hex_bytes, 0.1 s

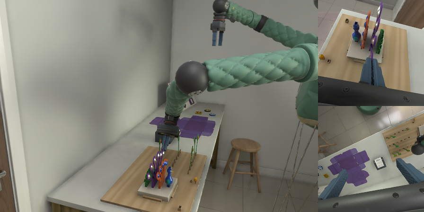R 342 24 1499, 0 100 0, -49 0 -87, 110. L 42 529 1137, -22 71 -67, -95 0 31, 2. Camera 688, 1 26 96, 100 -3 0

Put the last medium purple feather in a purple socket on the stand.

80080180080080080000080580084A800800800FFE
